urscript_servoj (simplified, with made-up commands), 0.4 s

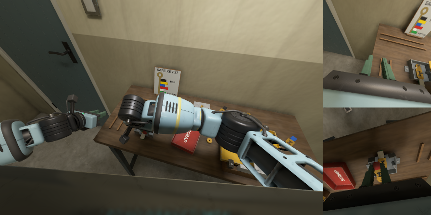R joints 77 -6 -84 84 -130 98 98, 414 102 921, 24 -6 -97, 22 98 -1, 19. L joints 47 74 -62 125 16 -43 -115, 473 323 948, 78 -15 -60, -19 -98 -1, 26. Torso joints 499. Base. Camera 116 6 1421, 66 5 -75, 7 -100 0
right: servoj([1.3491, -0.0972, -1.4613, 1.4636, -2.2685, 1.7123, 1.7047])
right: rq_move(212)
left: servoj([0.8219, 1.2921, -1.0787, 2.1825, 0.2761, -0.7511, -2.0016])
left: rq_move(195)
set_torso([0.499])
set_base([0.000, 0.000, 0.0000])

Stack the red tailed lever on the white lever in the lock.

right: servoj([1.3316, -0.1324, -1.4858, 1.4132, -2.2847, 1.6700, 1.6777])
right: rq_move(254)
left: servoj([0.8210, 1.2932, -1.0785, 2.1821, 0.2755, -0.7484, -2.0008])
